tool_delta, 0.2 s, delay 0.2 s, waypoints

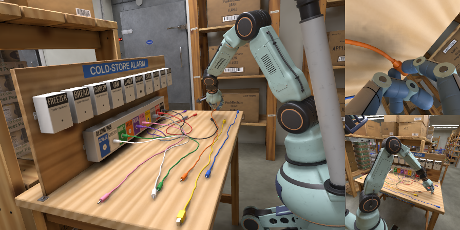R 230 329 1308, 19 81 56, 24 -59 77, 17, tips 0 29 103, 7 3 140, -11 -7 140. Base. Camera 371, -2 26 97, 100 8 0

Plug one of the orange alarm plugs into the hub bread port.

R550484439499520474505t500500500i480493486m524501485 B500500500
